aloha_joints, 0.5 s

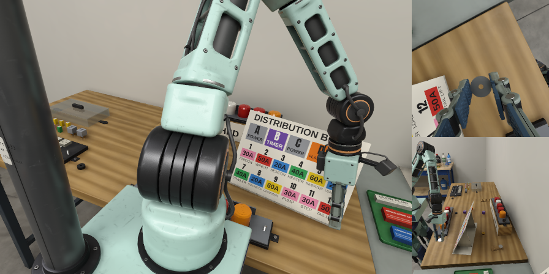R joints -10 33 -55 129 34 29 33, 308 -288 114, -4 -22 -97, -98 20 0, 30. Torso joints 434. Base. Camera -225 -112 558, 82 28 -49, 36 -93 8
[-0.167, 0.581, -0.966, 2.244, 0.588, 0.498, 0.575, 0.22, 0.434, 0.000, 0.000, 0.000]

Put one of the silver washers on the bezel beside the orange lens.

[-0.456, 0.587, -0.966, 2.494, 0.722, 0.355, 0.771, 0.19, 0.435, 0.000, 0.000, 0.000]
